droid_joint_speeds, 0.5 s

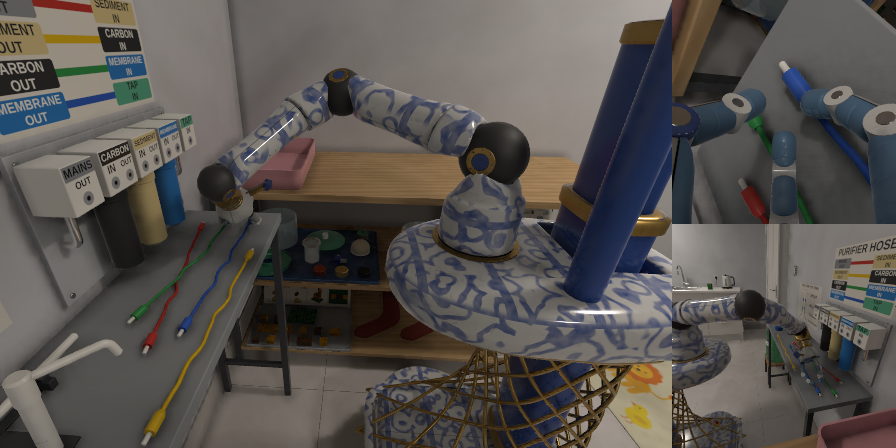R joints 40 74 59 91 69 -93 135, 590 -215 817, 9 -76 -64, -6 64 -76, 27, tips 0 -22 147, 18 11 146, -18 11 146. Torso joints 495. Base. Camera 297 602 1226, 5 -89 -46, -100 -6 1

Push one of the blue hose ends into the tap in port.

[0.05, 0.08, -0.04, -0.01, -0.08, 0.03, 0.04, 0.80, 0.000, 0.000, 0.000, 0.000, 0.000, 0.000, 0.000, 0.000, 0.000, 0.000, 0.000, 0.000, 0.000]
